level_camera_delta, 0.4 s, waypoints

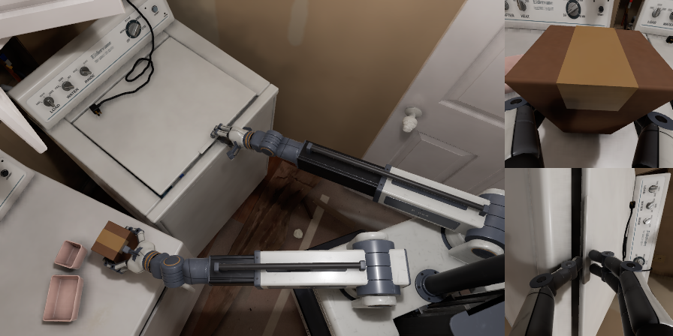R -111 1241 639, -75 54 39, -47 -84 26, 6, tips 0 -16 147, 12 8 146, -12 8 146. L -388 1188 235, -79 50 37, 42 0 91, 88, tips 0 55 146, 12 -50 147, -12 -50 147. Camera 1270, 1 92 38, 100 -1 0

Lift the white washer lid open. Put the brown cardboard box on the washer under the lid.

R499498501501500501494t500511496i500496499m500496499 L500500500500500500485t500476499i500520499m500520499
